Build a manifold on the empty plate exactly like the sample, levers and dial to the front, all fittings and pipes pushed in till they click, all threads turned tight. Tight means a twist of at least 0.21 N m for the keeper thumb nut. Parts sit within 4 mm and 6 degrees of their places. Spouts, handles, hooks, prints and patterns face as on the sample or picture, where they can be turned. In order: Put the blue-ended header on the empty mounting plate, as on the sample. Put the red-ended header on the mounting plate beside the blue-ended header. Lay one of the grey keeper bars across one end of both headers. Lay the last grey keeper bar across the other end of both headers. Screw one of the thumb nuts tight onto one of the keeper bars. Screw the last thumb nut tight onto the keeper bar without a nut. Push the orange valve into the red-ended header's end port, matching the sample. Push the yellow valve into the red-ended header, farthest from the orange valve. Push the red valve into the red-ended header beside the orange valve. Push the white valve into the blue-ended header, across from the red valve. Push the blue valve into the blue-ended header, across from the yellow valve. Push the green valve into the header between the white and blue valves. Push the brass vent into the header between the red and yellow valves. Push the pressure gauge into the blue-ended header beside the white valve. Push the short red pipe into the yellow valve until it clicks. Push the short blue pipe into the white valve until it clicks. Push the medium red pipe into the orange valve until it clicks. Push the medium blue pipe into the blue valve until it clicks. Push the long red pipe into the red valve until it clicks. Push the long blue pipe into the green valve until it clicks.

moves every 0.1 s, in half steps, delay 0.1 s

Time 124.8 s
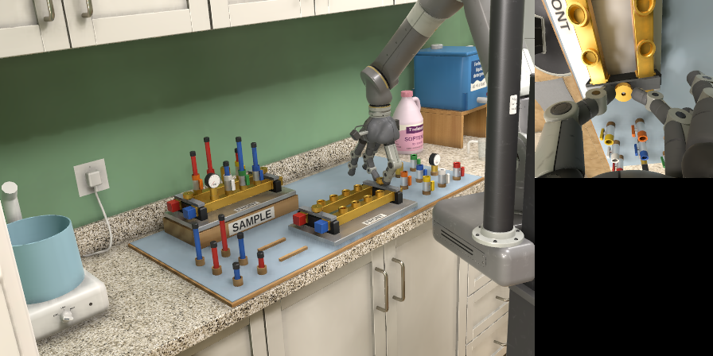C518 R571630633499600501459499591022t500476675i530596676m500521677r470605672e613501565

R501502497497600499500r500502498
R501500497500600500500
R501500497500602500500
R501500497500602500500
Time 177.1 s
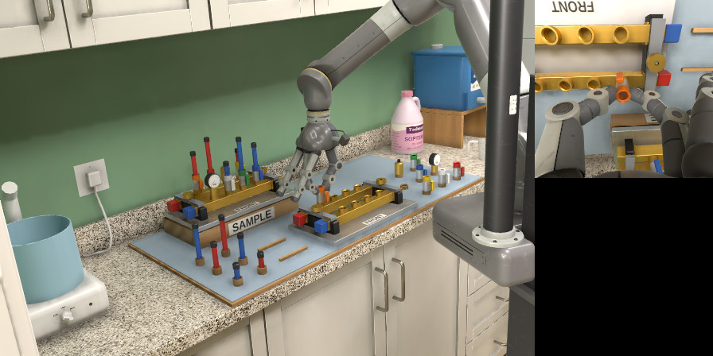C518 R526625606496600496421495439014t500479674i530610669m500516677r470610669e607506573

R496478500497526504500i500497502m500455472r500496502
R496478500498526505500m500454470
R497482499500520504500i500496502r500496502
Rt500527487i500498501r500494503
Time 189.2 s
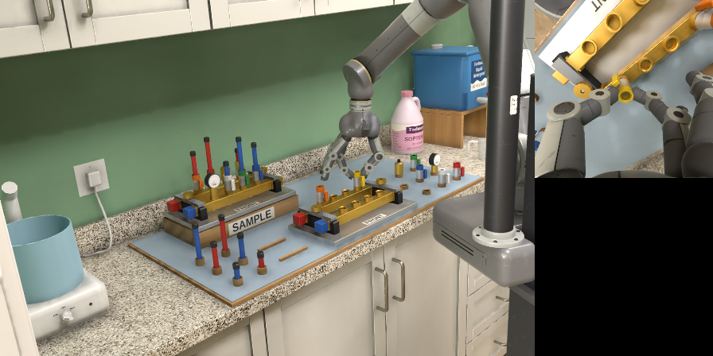C518 R555625631492600496400492503014t500482673i530595676m500519678r470595676e618503573

R502494499
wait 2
Rt500515494m500474489
Rt500501500m500499500
Rt500499500m500501500
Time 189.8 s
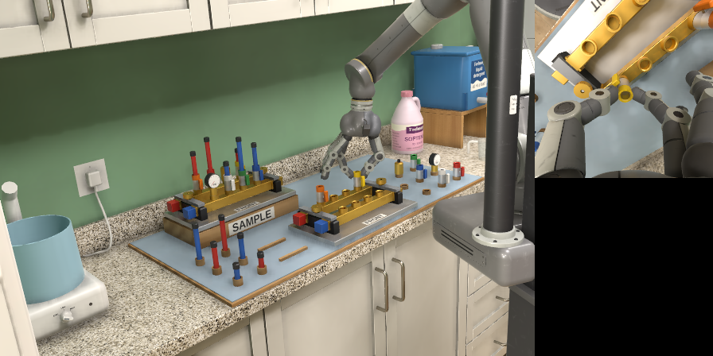C518 R555625631491600497400491504014t500482674i530595676m500519678r470595676e618503573

Rt500498499m500502499
Rt500497499m500502499
Rt500494500i500509496m500505499r500508496
Rt500492501i500516492r500517491
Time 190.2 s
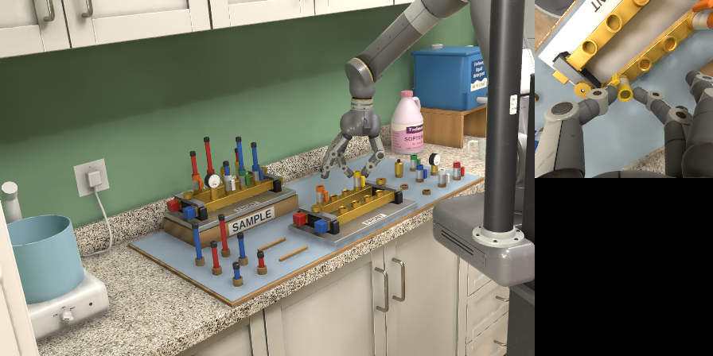C518 R555624631491599497400491503021t500478674i530595676m500523678r470595676e619503572

Rt500495502i500517490m500503500r500517490
Rt500497501i500516489r500516489
Rt500498501i500514490r500514489
R500494500r500511492
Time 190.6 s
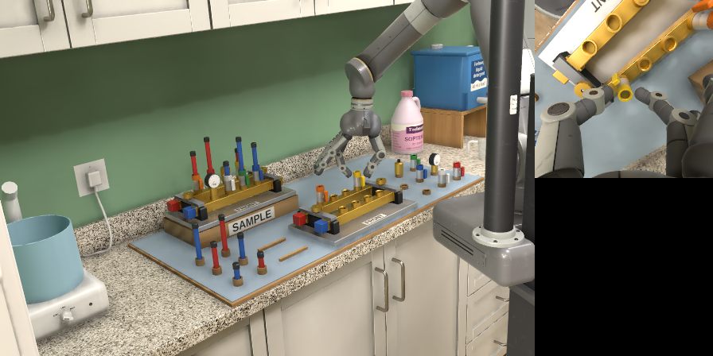C518 R555624631491599497400491503031t500472675i530615664m500527678r470615665e619503572

R500482500i500507495r500507495
R508462503500504500500r500503497
R520444508500510500500
R542450521500524500500i500501499r500501499
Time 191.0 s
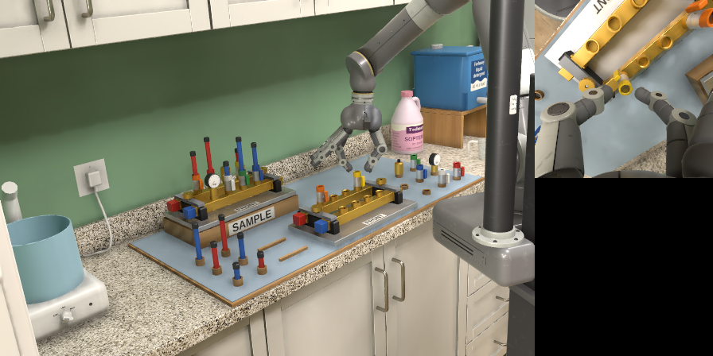C518 R556618632490599497401491506031t500472676i530624658m500527678r470623659e619502570

R570478536499540498500r500503497
R590504544499550498500r500503497
R595512546499552498500r500505496
R595512546501552497500r500503497
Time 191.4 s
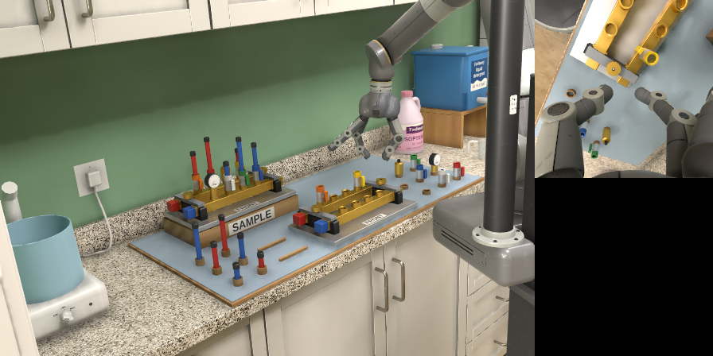C518 R572614640490600500407491536032t500472676i530623658m500527678r470620661e623499565

R593512547501554497500r500505496
R593512547501554497500
R592512545501552497500
R592512545501552497500r500501499
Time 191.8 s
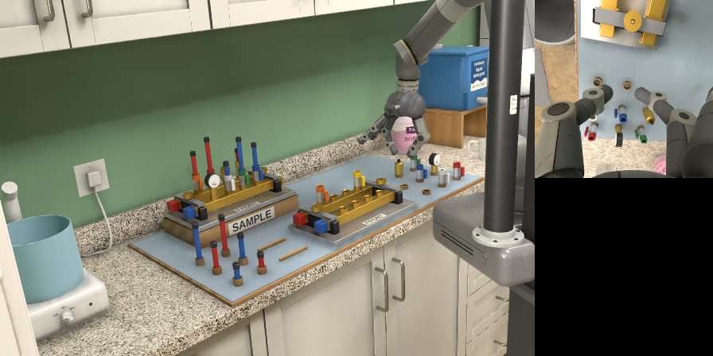C518 R593617650493600503429492570032t500472676i530623658m500527678r470624657e626499566

R593512547501552497500
R593512547501552497500
R593512547500552496500
R592512545498552496500
